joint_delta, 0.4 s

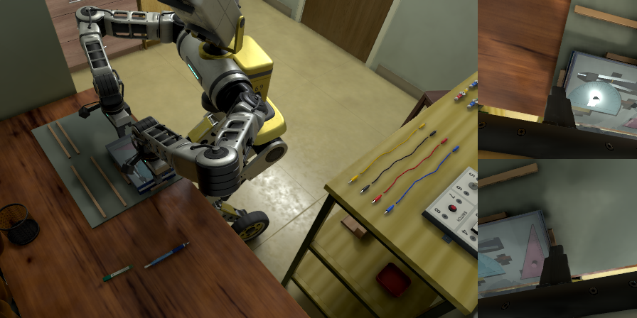R joints 93 25 -97 113 -87 84 -104, 352 -45 721, -3 1 -100, 20 -98 -1, 0. L joints 119 47 -125 133 98 -70 90, 306 176 726, -4 2 -100, 20 -98 -3, 0. Torso joints 192. Base. Camera 444 792 1586, -36 -53 -77, -88 47 9

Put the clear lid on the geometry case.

R493496497500492493503500 L492499497500489507503500 B500500500
